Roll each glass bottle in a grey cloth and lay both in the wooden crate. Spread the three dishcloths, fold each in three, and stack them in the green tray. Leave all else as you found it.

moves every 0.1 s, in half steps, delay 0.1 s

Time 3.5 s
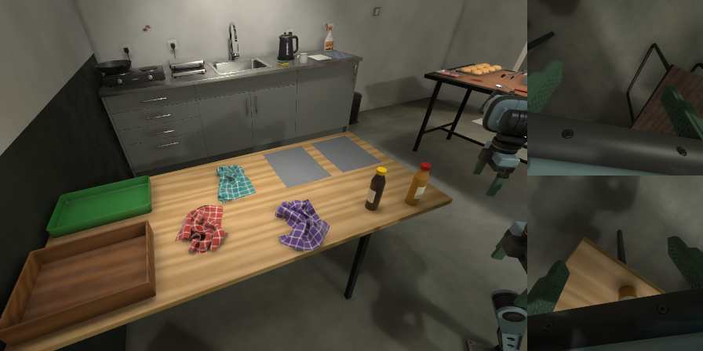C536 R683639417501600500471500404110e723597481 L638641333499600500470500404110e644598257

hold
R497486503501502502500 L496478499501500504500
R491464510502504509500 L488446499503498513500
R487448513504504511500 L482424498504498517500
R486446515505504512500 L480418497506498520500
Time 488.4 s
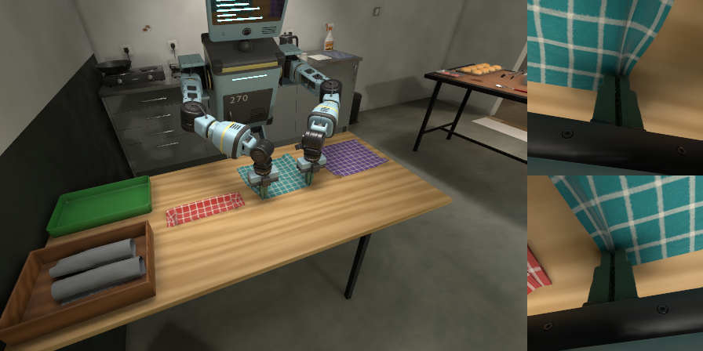C536 R498672448498600504594500534002e433597480 L547672467499600505594500534003e576597533

R489474514 L491476510
R488460518 L490464514
R487458521 L489462520
R488460524 L490462524
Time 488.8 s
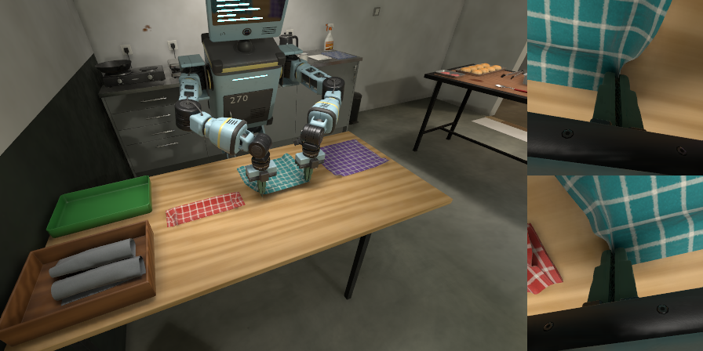C536 R496666451498600505594500534002e429594479 L545666469498600505594500534003e578594534

R489462528502500500500 L490464526
R489462528 L489464528
R489464530 L489464530
R488464532 L490464533
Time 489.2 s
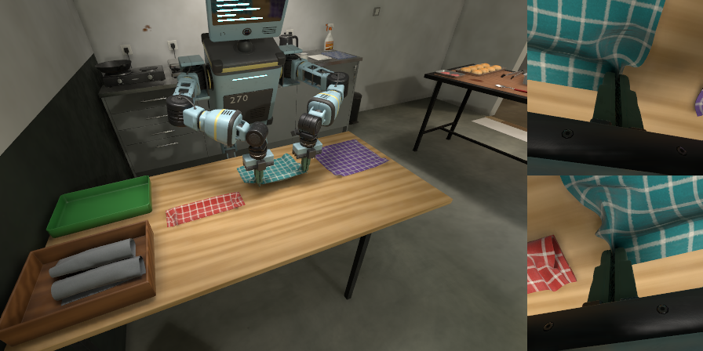C536 R494658457498600505594500534002e423589478 L543658475498600505594500534003e583590537

R488462532 L488462532
R488462532 L488462532
R488462532 L488462532
R490464535 L490462535
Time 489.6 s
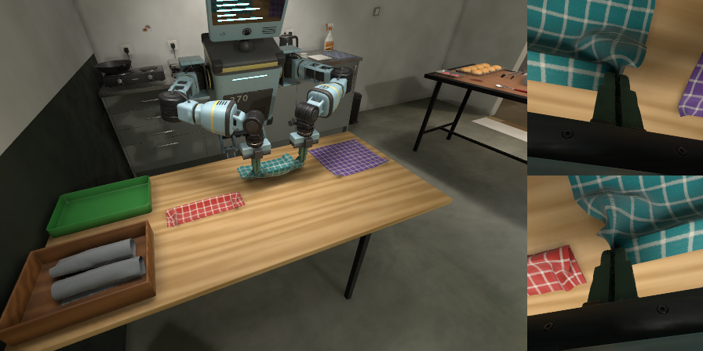C536 R491650464498600505594500534002e418585478 L540650482498600505594500534003e588585540

R488460534 L488462534
R487460536 L487462536
R487460536 L487460536
R487464536 L489462536
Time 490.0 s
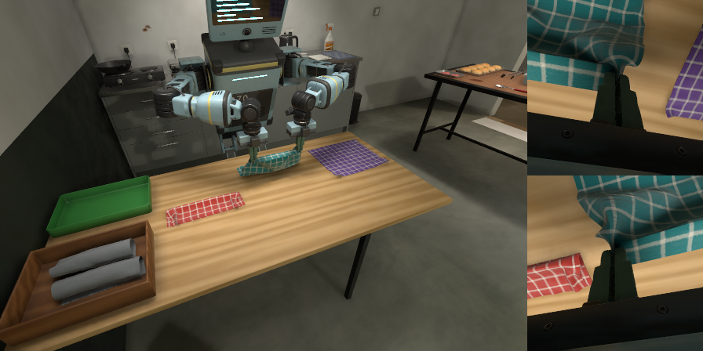C536 R489641472498600505594500534002e413580478 L537641490498600505594500534003e591581543

R490468535e485478503 L487468536502502500500
R488474534e485480503 L488476534
R488482534e483488502 L488482532
R488492534e489494502 L488492534
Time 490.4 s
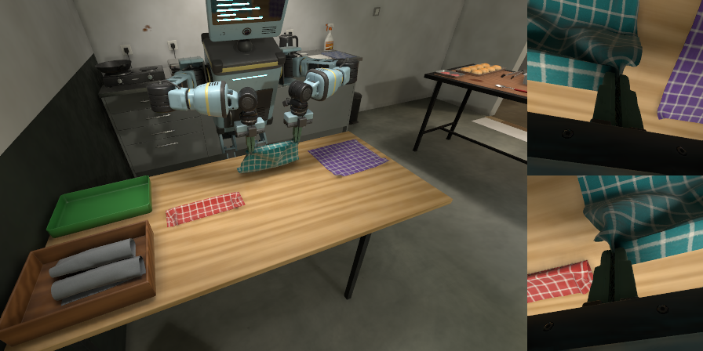C536 R486634479498600505594500534002e410576478 L535635497498600505594500533003e594577545

R488498532 L488496534
R488506532 L490504533e506492508
R490510533 L490512533
R490516533 L489516530
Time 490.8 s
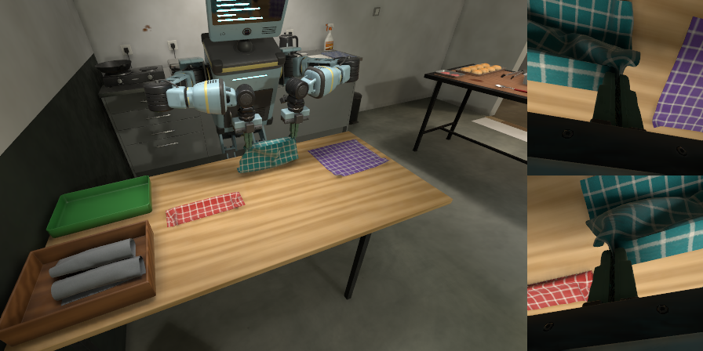C536 R483634486498600505594500534002e407575479 L532635504498600505594500533003e595576547

R489518530 L489518530
R489520528 L489518528
R492520527 L492520527
R492520525 L492520527
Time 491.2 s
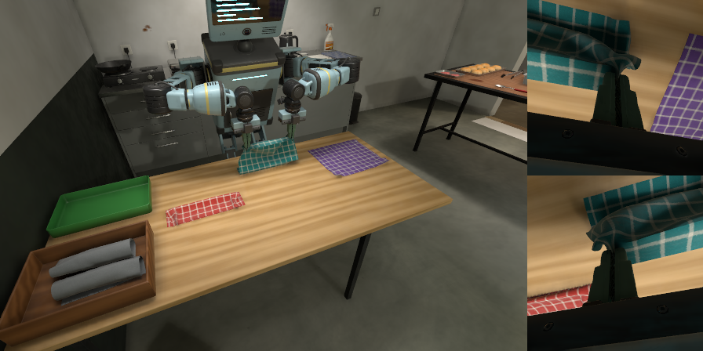C536 R481638493498600505594500534002e406577479 L530638511498600505594500533003e597577548

R492518523 L492518523
R494510515 L495510513
hold
hold
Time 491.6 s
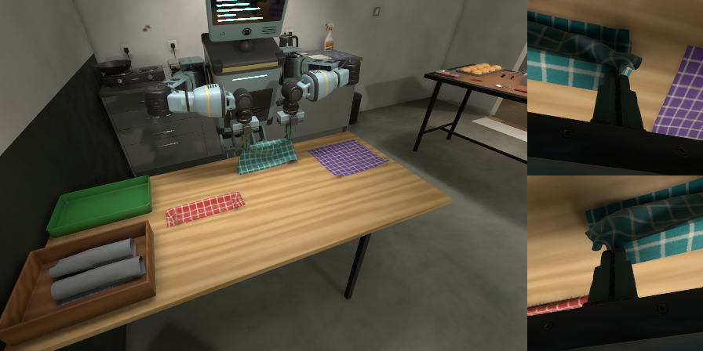C536 R480641497498600505594500534002e405579479 L529641514498600505594500533003e597579549

L500500500
hold
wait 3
R499510504 L499508506
R496518509 L496518509
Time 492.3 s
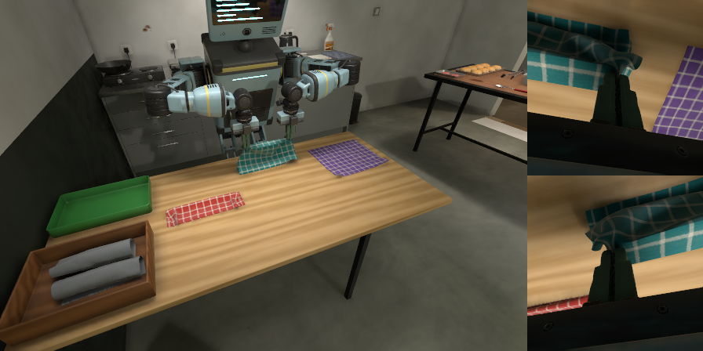C536 R480641497498600505594500534002e405579479 L529641514498600505594500533003e597579549

R495522513 L495522511
R495520511 L496522509
R495522511 L498522510
R498522510 L498522510
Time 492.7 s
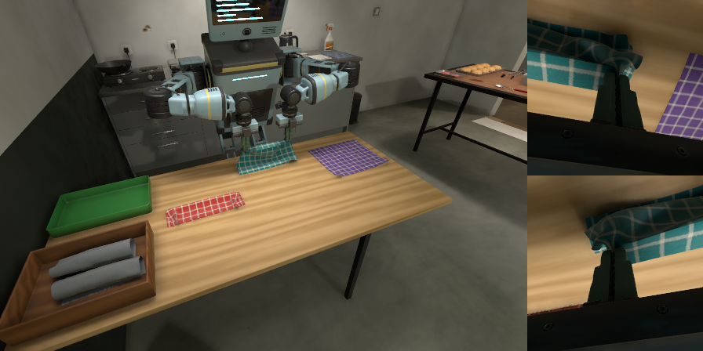C536 R479646499498600505594500534002e405581479 L528646517498600505594500533003e597581549

R498524508e498506500 L498522508
R499526504 L499524504
R500526500 L500526500
R500528498 L500528498
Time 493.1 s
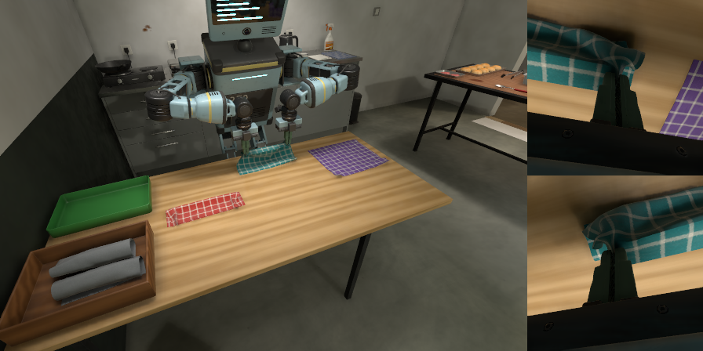C536 R478651501498600505594500534002e405583479 L527651518498600505594500533003e597584549

R501526494 L501526494
R502526492 L502526492
R503526488 L505528489
R504528484 L506528485
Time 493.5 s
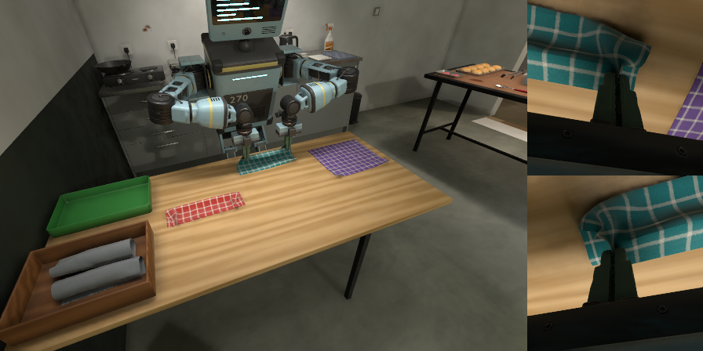C536 R479657499498600505594500534002e406587479 L528657517498600505594500533003e597587549

R506528483 L506526483
R506526483 L506526483
R506524483 L506524483
R506522483 L506522483e495504495
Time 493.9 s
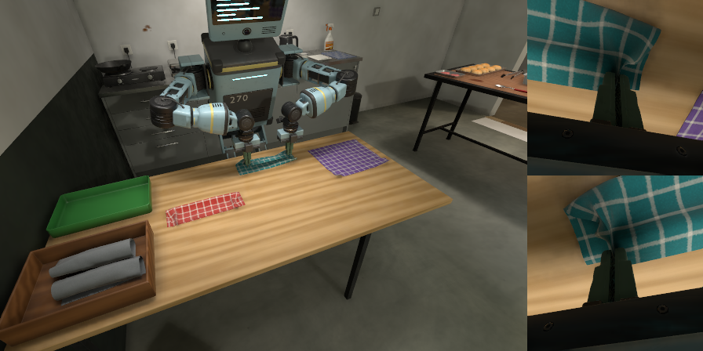C536 R480662496498600506594500534002e407590479 L529663513498600505594500533003e596591548

R506520483 L506520485
R504518484 L505516487
R503514488 L505514487
R502512490 L505514489
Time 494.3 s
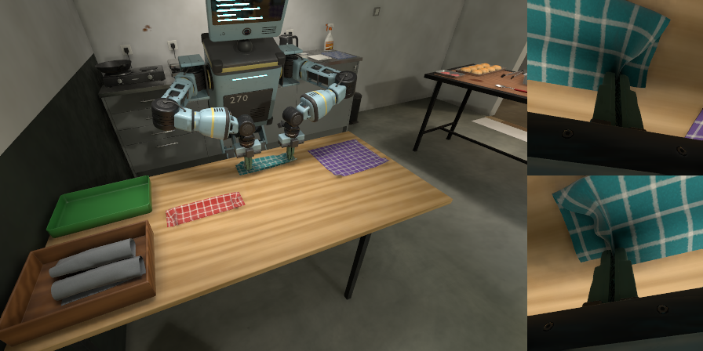C536 R481667492498600506594500534002e408592479 L530667510498600505594500533003e595592547

R501508494
R500504498 L500504498
hold
hold
R498484508 L498484510
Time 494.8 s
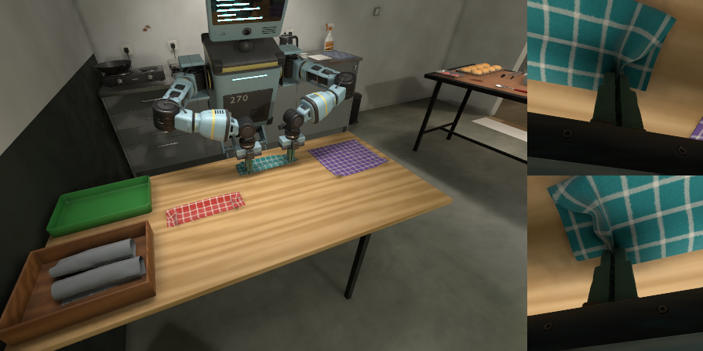C536 R482668491498600505594500534002e408593479 L531668509498600505594500533003e594593547

R496468516 L494470517
R493462519 L493462519
R494462517e492474498 L494462517
R495460513 L495458513
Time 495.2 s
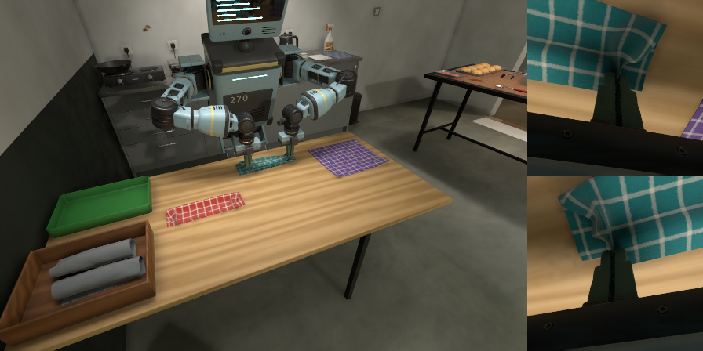C536 R481663494498600505594500534002e407591479 L530663512498600505594500533003e595591548

R495458511 L498458510
R499456506 L499456506
R502456500 L500458500
R501462494 L501462494
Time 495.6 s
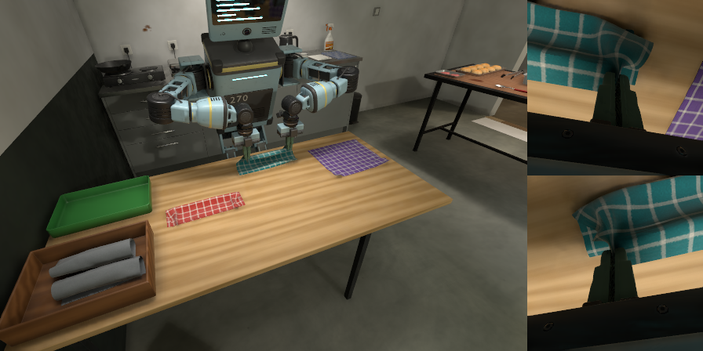C536 R480654496498600505594500534002e406585479 L529654514498600505594500533003e597586548

R505466487 L505466487
R507468481 L507468481
R507468479 L507468479
R508470477 L508472477
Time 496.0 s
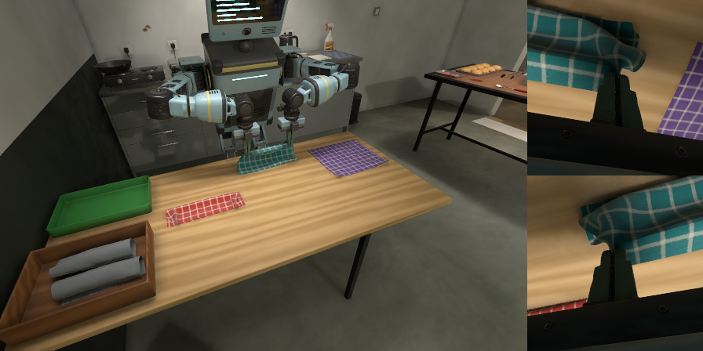C536 R481646494498600505594500534002e406581478 L530646511498600505594500533003e597582548

R508474475 L510474476e497480497
R511478470 L511478470
R512482466 L512482468
R513486464 L513486464
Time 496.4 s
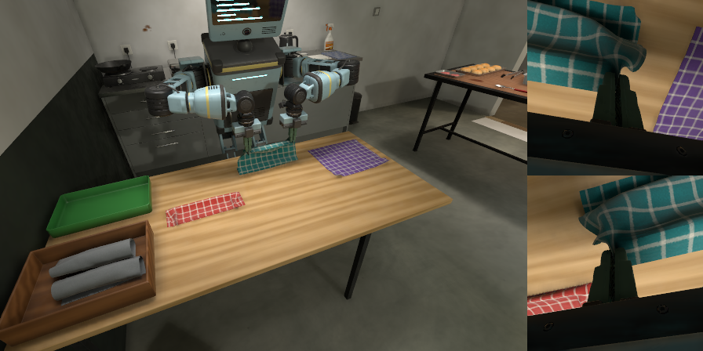C536 R483640488498600505594500534002e407579478 L532641506498600505594500533003e596578548

R513488464e513488499 L513486462
R513488462 L513488462
R512488466 L512490466
R508492477 L508492477
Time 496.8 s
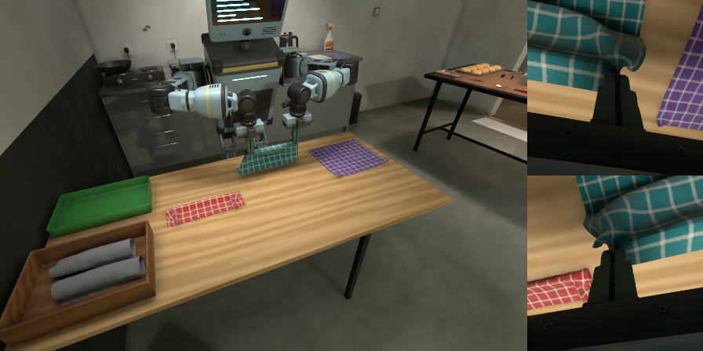C536 R485638480498600506594500534002e409577478 L534638498498600506594500533003e594578546

hold
hold
hold
R500500502 L500502502
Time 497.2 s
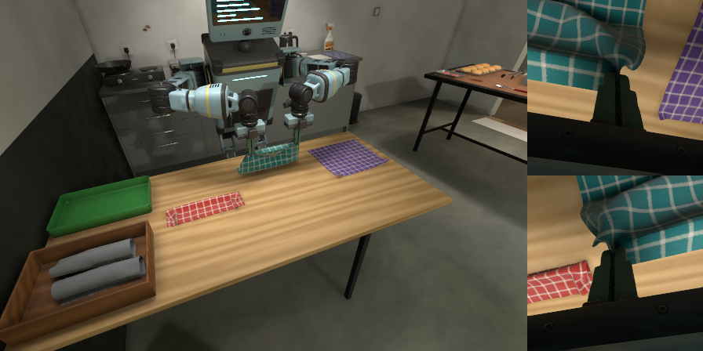C536 R486637478498600505594500534002e410577478 L535637495498600505594500533003e593577545

R498504510 L497506512
R493510521 L493510521
R490514526 L492512527
R490514526 L490514526
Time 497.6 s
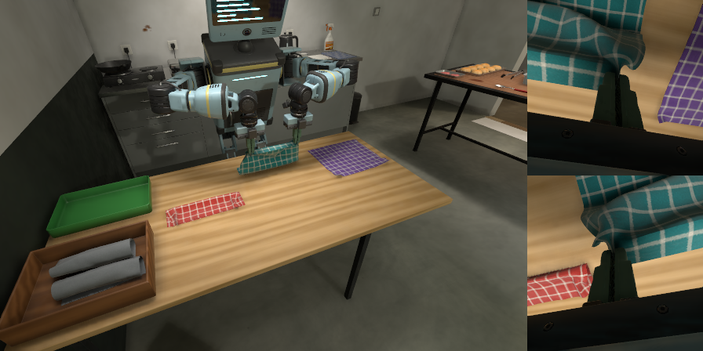C536 R486638480498600505594500534002e410577478 L535638497498600505594500533003e594578546

R490514526 L490516526
R490518526 L491516529e508500508
R492520527 L491518529
R491520529 L490520526
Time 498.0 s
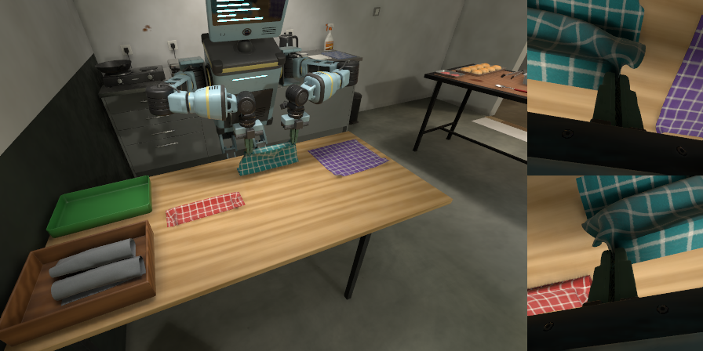C536 R484641485498600505594500534002e408579478 L533641503498600505594500533003e595579547

R492520527 L492522527
R492522525 L492522527
R490522524 L492522525
R491522522 L491520522
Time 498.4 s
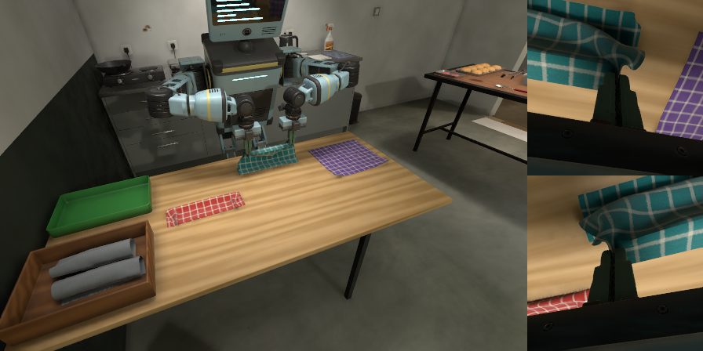C536 R482645491498600505594500534002e407581478 L531646509498600505594500533003e596581548

R495514513 L495512513
hold
hold
hold
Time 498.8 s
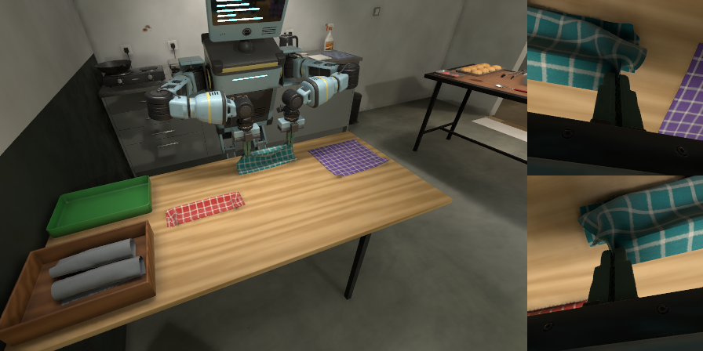C536 R480648494498600505594500534002e406583478 L529648512498600505594500533003e597583548

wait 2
R504488491 L504490491
R507476481 L507478479
R508472475 L508474473
R509478471e502482500 L508476473
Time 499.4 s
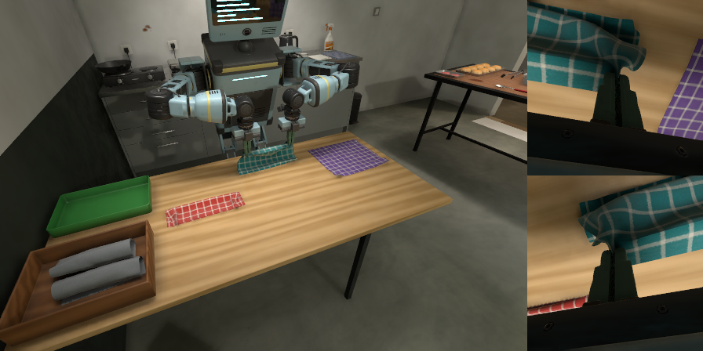C536 R481646492498600505594500534002e406582478 L530646510498600505594500533003e597582548

R511482472 L511480472
R511486470 L511486470
R511490470 L512492468
R512492468 L512492468
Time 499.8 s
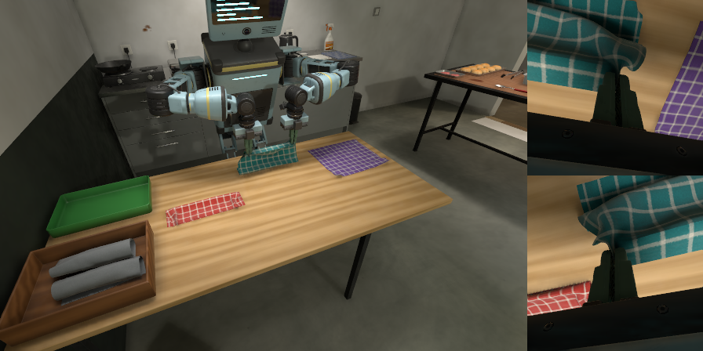C536 R483642486498600506594500534002e408579478 L532642504498600505594500533003e595579547

R512494466 L512494468
R510498465 L512498468
R510506467 L512506466
R512514468 L510514465
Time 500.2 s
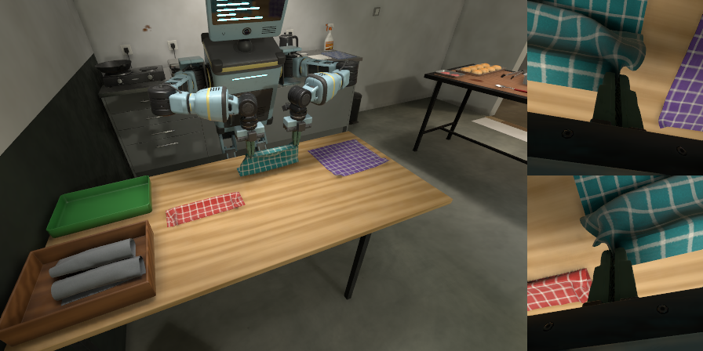C536 R486640479498600506594500534002e410579478 L535641497498600505594500533003e594579545

R512518468 L512518468
R510520467 L512520468
R509522469 L512522468
R511522470 L511522470
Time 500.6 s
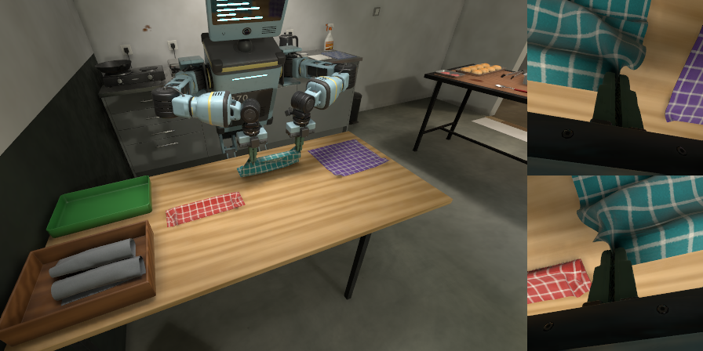C536 R488644472498600506594500534002e413581478 L537644490498600506594500533003e591582543

R511522472 L510520474
R508520475 L508520475
R508520477 L508522477
R507518479 L507520479
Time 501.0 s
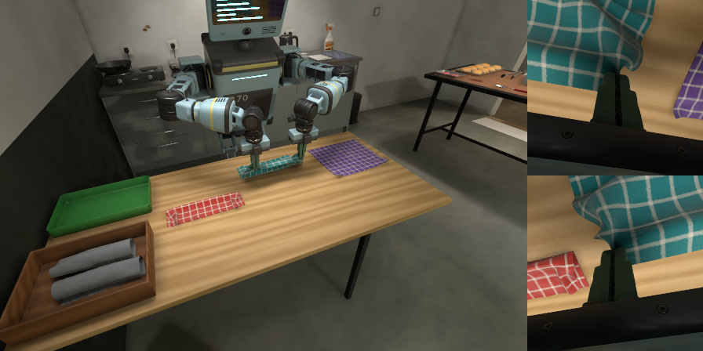C536 R491649466498600506594500534002e416584478 L540649484498600506594500533003e589584541

R503512486 L505512487
R501504496
hold
hold
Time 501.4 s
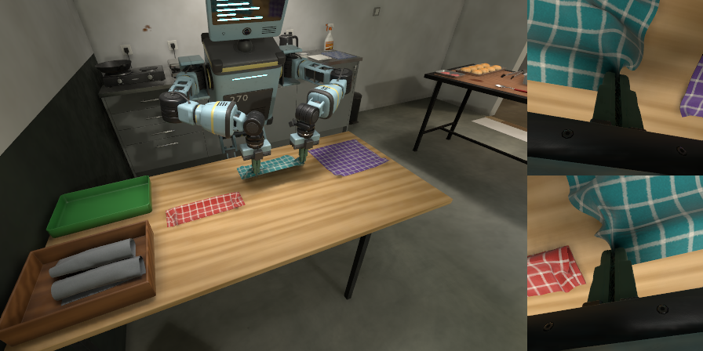C536 R492651463498600506594500534002e418585478 L541652481498600505594500533003e587586540

hold
hold
R500498502 L500498502
R495490511 L495490511
R493480521 L492480523e512482509
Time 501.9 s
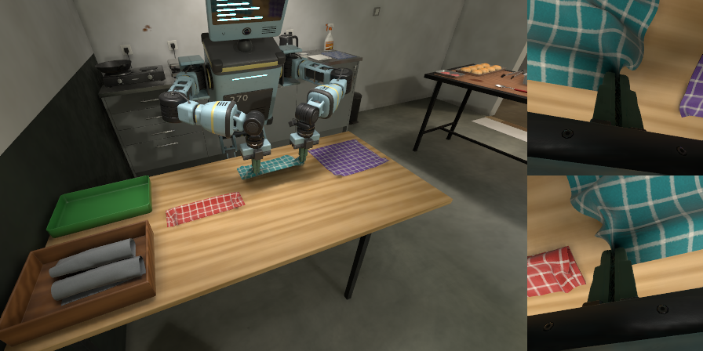C536 R492651464498600505594500534002e418585478 L540651481498600505594500533003e587586540

R492476527 L491476529e516478512
R489478528e484482500 L491476529
R489478528e484480500 L489478528
R489480530 L489480530
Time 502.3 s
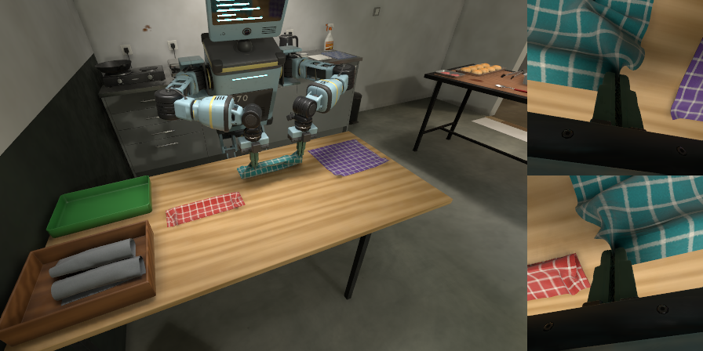C536 R490646469498600505594500534002e415582478 L538646487498600505594500533003e590582542

R488484532 L488486534
R490486533 L490486533
R488492532 L490490533
R488494532 L488494532
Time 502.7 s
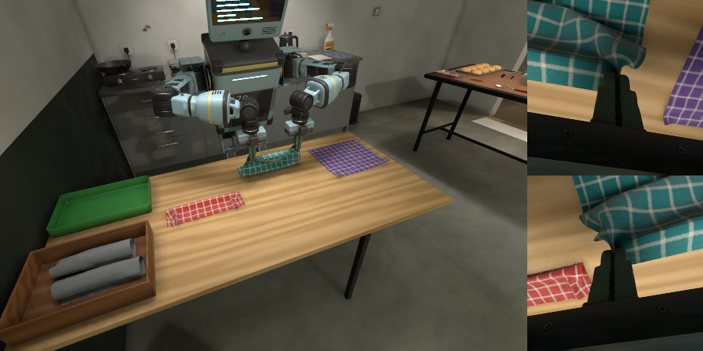C536 R487643476498600505594500534002e412580478 L536643494498600505594500533003e593580544

R488498532 L488498532
R491502531 L489502530
R491506529 L489506528
R492508527 L492508527
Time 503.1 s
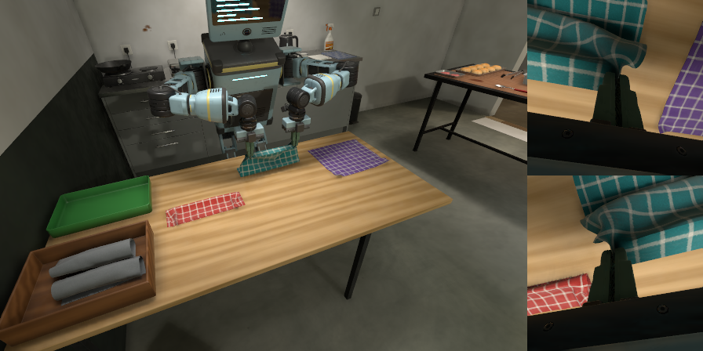C536 R485643483498600505594500534002e409580478 L533643501498600505594500533003e595580546

R490510524 L492510527
R491510522 L492510523
R494508515 L495508513
hold
